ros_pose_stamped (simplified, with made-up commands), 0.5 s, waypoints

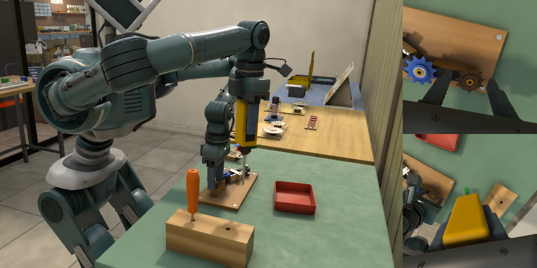R 463 -111 273, 0 1 -100, 66 -76 -1, 42. L 360 -2 59, 0 0 -100, -4 -100 0, 58. Base. Camera 629 -897 516, -32 89 -32, 94 34 2
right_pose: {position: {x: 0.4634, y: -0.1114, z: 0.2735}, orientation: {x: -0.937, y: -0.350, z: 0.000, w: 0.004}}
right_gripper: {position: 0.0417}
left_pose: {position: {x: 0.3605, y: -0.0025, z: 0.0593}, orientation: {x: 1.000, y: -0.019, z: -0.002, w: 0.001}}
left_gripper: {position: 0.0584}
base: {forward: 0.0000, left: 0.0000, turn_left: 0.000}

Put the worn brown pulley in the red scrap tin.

right_pose: {position: {x: 0.4632, y: -0.1115, z: 0.2746}, orientation: {x: -0.937, y: -0.350, z: 0.000, w: 0.004}}
right_gripper: {position: 0.0318}
left_pose: {position: {x: 0.3604, y: -0.0021, z: 0.0596}, orientation: {x: 1.000, y: -0.019, z: -0.001, w: 0.001}}
left_gripper: {position: 0.0494}
base: {forward: -0.0002, left: 0.0000, turn_left: 0.000}
